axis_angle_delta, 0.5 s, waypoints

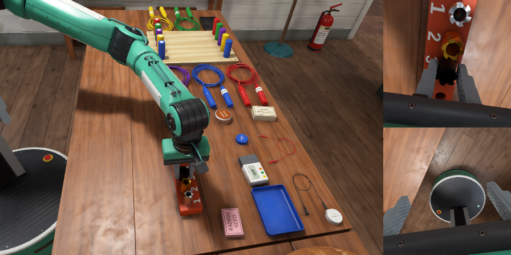R 577 3 337, 0 0 -100, 0 -100 0, 110. L 743 342 58, 1 0 -100, -61 -79 -1, 27. Camera 1003 20 658, -43 55 -71, 74 67 8

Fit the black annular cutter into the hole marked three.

right position: 0.1 0.0 0.0
left position: 0.0 0.1 -0.2; rotation: -0.56 0.83 -0.05 0.1; gripper: 5.2
